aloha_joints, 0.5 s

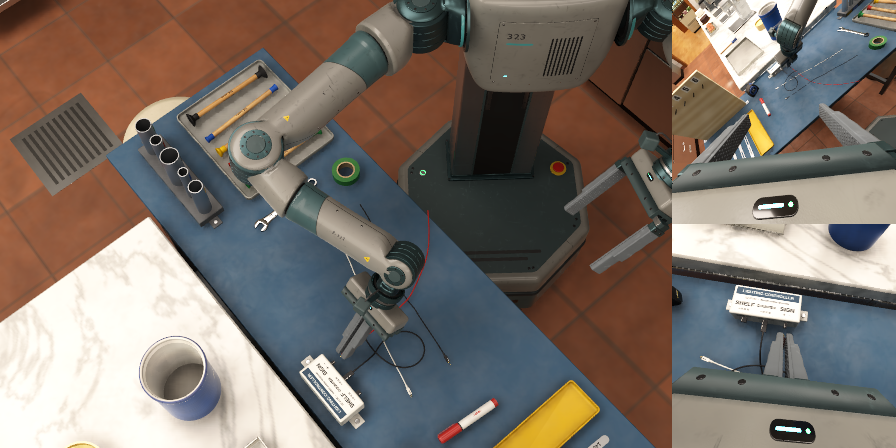R joints 90 52 -102 109 54 -91 -68, 659 -407 36, 35 -44 -83, -78 -63 0, 5. L joints 73 32 -38 125 -96 87 -4, 546 28 306, 32 -69 -65, -94 -15 -30, 128. Torso joints 672. Camera 1167 -322 1693, -43 -6 -90, 0 100 -6
[1.277, 0.556, -0.665, 2.186, -1.677, 1.520, -0.066, 1.00, 1.569, 0.900, -1.776, 1.905, 0.937, -1.592, -1.189, 0.04, 0.672]

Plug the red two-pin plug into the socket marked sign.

[1.277, 0.556, -0.665, 2.186, -1.678, 1.520, -0.066, 1.00, 1.565, 0.904, -1.777, 1.885, 0.926, -1.578, -1.204, 0.00, 0.672]
